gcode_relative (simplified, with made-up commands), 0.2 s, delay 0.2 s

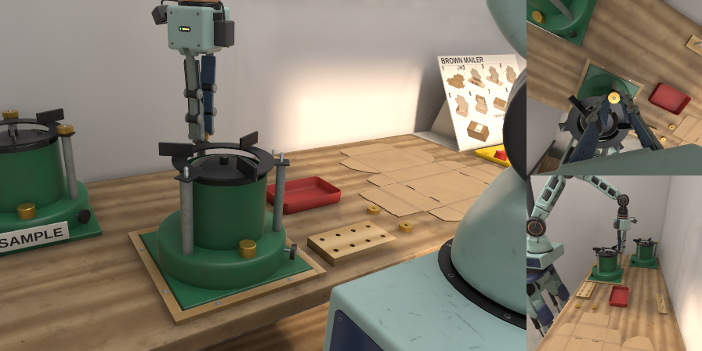R 519 105 202, -1 -1 -100, 66 -75 0, 24. Base. Camera -111 361 398, 79 -48 -39, -50 -87 5

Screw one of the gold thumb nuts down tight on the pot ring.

G91 G1 X1.0 Y-0.3 Z-0.1 A-0.3 B0.0 C-24.1 S10.0
